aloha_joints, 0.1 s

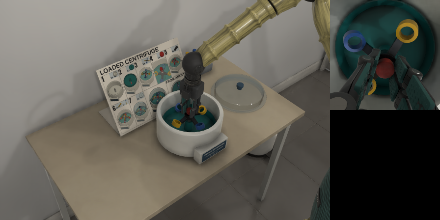R joints 147 37 20 112 126 56 146, 683 -314 147, 0 -1 -100, -94 35 -1, 27. Torso joints 507. Base. Camera 508 734 1146, 19 -70 -69, -96 -27 1
[2.564, 0.642, 0.351, 1.947, 2.202, 0.976, 2.548, 0.24, 0.507, 0.000, 0.000, 0.000]

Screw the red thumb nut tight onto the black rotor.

[2.565, 0.643, 0.349, 1.945, 2.204, 0.977, 2.553, 0.33, 0.507, 0.000, 0.000, 0.000]
